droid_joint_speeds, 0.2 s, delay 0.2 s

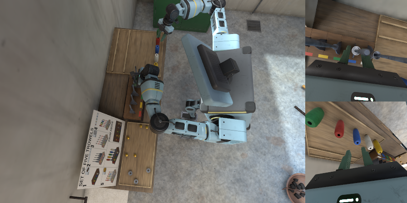R joints 99 90 -68 116 101 -72 -21, 436 -415 178, 29 30 -91, -72 69 0, 32. L joints 119 4 -92 86 -116 84 85, 567 -57 168, 50 0 -87, 0 -100 1, 33. Torso joints 422. Base. Camera 425 428 1282, 1 -31 -95, -99 -11 2

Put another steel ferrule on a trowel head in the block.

[0.00, 0.00, 0.00, 0.00, 0.00, 0.00, 0.00, 0.71, 0.03, 0.02, 0.02, 0.13, 0.02, 0.07, 0.08, 0.62, 0.000, 0.000, 0.000, 0.00]
